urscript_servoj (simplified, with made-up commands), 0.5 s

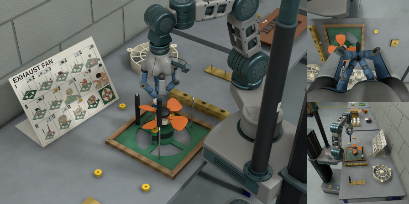R joints 31 -110 10 83 1 87 23, 270 276 1102, 0 0 -100, 56 83 0, 10, tips 0 -14 156, 16 0 156, 0 15 156, -13 0 157. Torso joints 578. Base. Camera -609 1089 2024, 58 -52 -63, -67 -74 0
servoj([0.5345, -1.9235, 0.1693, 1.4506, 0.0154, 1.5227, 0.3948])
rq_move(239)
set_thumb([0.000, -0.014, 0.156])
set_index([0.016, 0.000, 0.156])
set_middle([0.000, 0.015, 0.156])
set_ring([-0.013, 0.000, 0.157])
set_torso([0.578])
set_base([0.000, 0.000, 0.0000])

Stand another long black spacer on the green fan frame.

servoj([0.5485, -1.9303, 0.1749, 1.4794, 0.0059, 1.4878, 0.3965])
rq_move(255)
set_thumb([0.000, 0.001, 0.148])
set_index([-0.008, 0.000, 0.142])
set_middle([0.000, -0.009, 0.141])
set_ring([0.012, 0.000, 0.141])
set_base([0.000, 0.000, -0.0001])
